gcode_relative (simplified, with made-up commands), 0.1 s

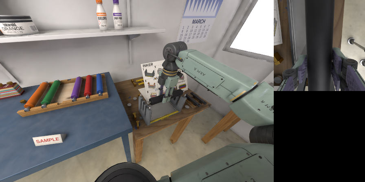R 566 -270 1000, 0 0 -100, -99 -14 0, 39. Base. Head -15 39. Camera 239 -23 1355, 74 -21 -64, -27 -96 0

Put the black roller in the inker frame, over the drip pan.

G91 G1 X0.0 Y-0.3 Z-2.7 A0.2 B0.1 C0.0 S0.3
